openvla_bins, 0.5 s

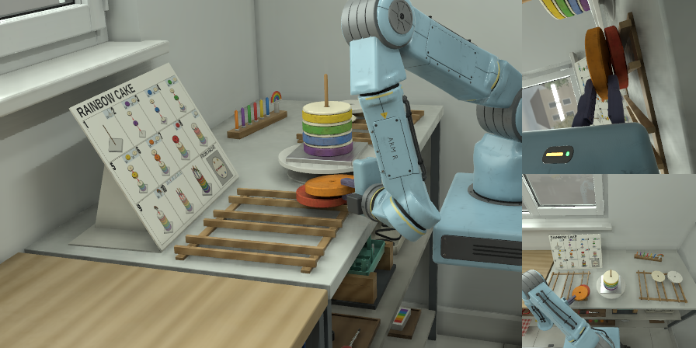R 168 38 1513, -46 -14 88, 11 97 21, 18. Base. Camera 570, -5 -95 -31

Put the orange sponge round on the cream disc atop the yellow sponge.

128 115 122 134 127 130 57 128 128 128
